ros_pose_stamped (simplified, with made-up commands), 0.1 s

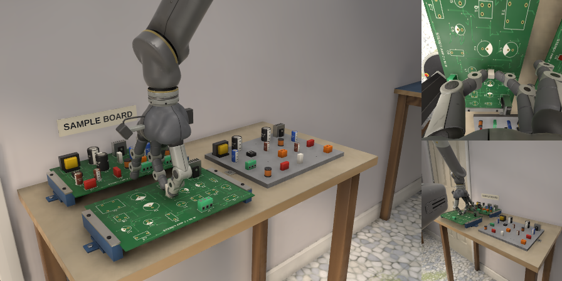R 641 -12 55, 2 -1 -100, 77 -64 2, 13, tips 0 -20 176, 30 96 176, 0 16 178, -30 95 176. Base. Camera 395 658 404, 21 -92 -34, -98 -21 -2
pose: {position: {x: 0.6414, y: -0.0124, z: 0.0546}, orientation: {x: 0.905, y: 0.424, z: 0.005, w: 0.010}}
gripper: {position: 0.0133}
thumb: {thumb_x: 0.0000, thumb_y: -0.0204, thumb_z: 0.1757}
index: {index_x: 0.0303, index_y: 0.0956, index_z: 0.1763}
middle: {middle_x: 0.0000, middle_y: 0.0162, middle_z: 0.1783}
ring: {ring_x: -0.0303, ring_y: 0.0949, ring_z: 0.1759}
base: {forward: 0.0000, left: 0.0000, turn_left: 0.000}

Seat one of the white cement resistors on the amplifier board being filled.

pose: {position: {x: 0.6416, y: -0.0121, z: 0.0546}, orientation: {x: 0.905, y: 0.424, z: 0.005, w: 0.010}}
gripper: {position: 0.0277}
thumb: {thumb_x: 0.0000, thumb_y: -0.0303, thumb_z: 0.1757}
index: {index_x: 0.0303, index_y: 0.1096, index_z: 0.1683}
middle: {middle_x: 0.0000, middle_y: 0.0272, middle_z: 0.1783}
ring: {ring_x: -0.0303, ring_y: 0.1089, ring_z: 0.1689}
base: {forward: -0.0002, left: 0.0000, turn_left: 0.000}
